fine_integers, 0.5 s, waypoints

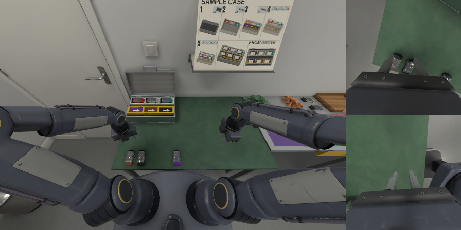R 319 -262 157, 0 0 -100, -100 0 0, 30. L 335 244 103, 0 0 -100, 33 -94 0, 57. Base. Head 0 52. Camera 47 0 706, 61 0 -79, 0 -100 0
31934,-26161,15708,22199,-22191,-25,3007,33460,24364,10335,30966,5223,-6,5693,0,0,0,10,9090

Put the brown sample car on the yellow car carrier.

31935,-26171,15705,22200,-22193,-17,3007,26818,25452,6133,31400,626,-95,5693,-1,7,1,13,9089
